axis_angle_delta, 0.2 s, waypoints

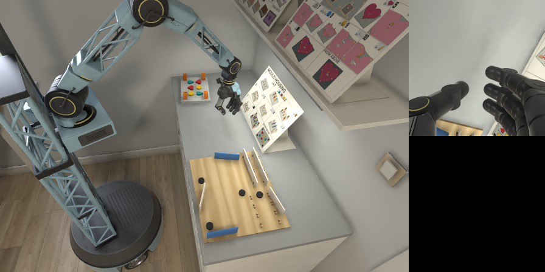R 748 -208 130, 5 -1 -100, 99 -11 5, 23, tips 0 -25 176, 30 22 178, 0 22 178, -30 22 178. Camera 50 -967 966, 41 57 -71, 82 -57 1

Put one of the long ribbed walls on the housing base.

position: -0.6 -3.8 0.0; rotation: -0.09 -0.22 -0.97 2.1; gripper: 2.3; thumb: 0.0 0.1 0.0; index: 0.0 0.0 0.0; middle: 0.0 0.0 0.0; ring: 0.0 0.0 0.0
